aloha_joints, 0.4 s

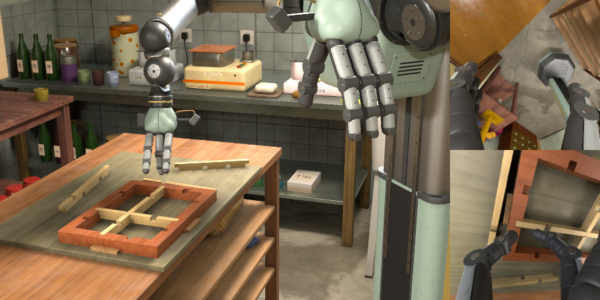R joints 88 66 -104 119 -67 -7 77, 441 -285 95, 7 15 -99, 42 89 16, 21, tips 0 -20 145, 23 102 129, 0 18 147, -23 102 129. L joints -10 141 2 94 -71 48 -161, 452 510 424, 0 0 -100, 0 -100 0, 126, tips 0 76 145, 23 -74 147, 0 -74 147, -23 -74 147. Torso joints 843. Base. Camera 874 1174 628, -36 -88 -31, -92 39 -2
[-0.183, 2.458, 0.032, 1.644, -1.235, 0.846, -2.814, 1.00, 0.000, 0.076, 0.145, 0.023, -0.074, 0.147, 0.000, -0.074, 0.147, -0.023, -0.074, 0.147, 1.531, 1.146, -1.818, 2.077, -1.167, -0.118, 1.338, 0.16, 0.000, -0.020, 0.145, 0.023, 0.102, 0.129, 0.000, 0.018, 0.147, -0.023, 0.102, 0.129, 0.843, 0.000, 0.000, 0.000]

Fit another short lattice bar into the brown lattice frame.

[-0.184, 2.460, 0.032, 1.642, -1.235, 0.848, -2.815, 1.00, 0.000, 0.076, 0.145, 0.023, -0.074, 0.147, 0.000, -0.074, 0.147, -0.023, -0.074, 0.147, 1.483, 1.277, -1.810, 2.174, -1.129, -0.213, 1.573, 0.16, 0.000, -0.020, 0.145, 0.023, 0.102, 0.130, 0.000, 0.018, 0.147, -0.023, 0.102, 0.130, 0.842, 0.000, 0.000, 0.000]
